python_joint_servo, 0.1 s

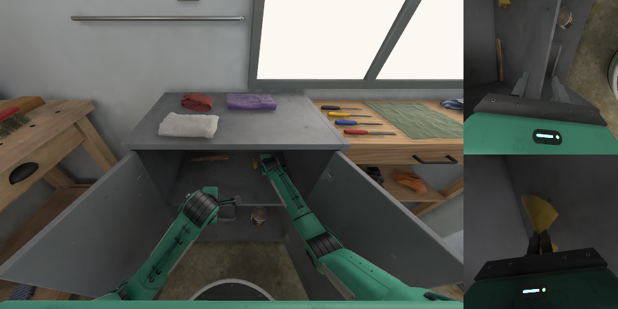R joints 31 8 -23 73 2 -55 -67, 796 -183 540, 73 0 -69, -69 -1 -73, 5. L joints 12 9 -40 133 -5 -106 -51, 462 63 666, 57 -8 -81, -82 0 -58, 48. Torso joints 415. Base. Head 0 42. Camera 137 0 1213, 74 0 -67, 0 -100 0
right.servo_j([0.548, 0.146, -0.405, 1.266, 0.032, -0.960, -1.169])
right.gripper.move(0.005)
left.servo_j([0.217, 0.155, -0.700, 2.313, -0.082, -1.854, -0.898])
left.gripper.move(0.048)
torso.move(0.415)
base.move(0.000, 0.000, 0.000)
head.move(0.001, 0.734)

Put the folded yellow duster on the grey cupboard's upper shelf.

right.servo_j([0.523, 0.153, -0.407, 1.284, 0.035, -0.970, -1.166])
head.move(0.001, 0.736)
